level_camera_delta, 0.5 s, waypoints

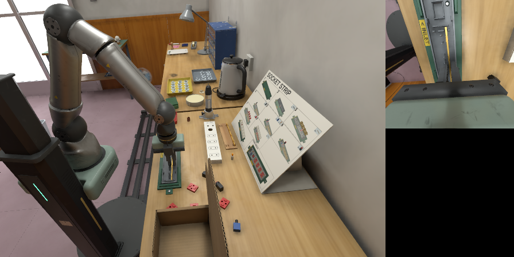R -114 549 546, 0 100 0, 100 0 6, 7. Base. Camera 575, -3 58 81, 100 6 0

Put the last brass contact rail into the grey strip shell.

R515470511500500500501 B500500500
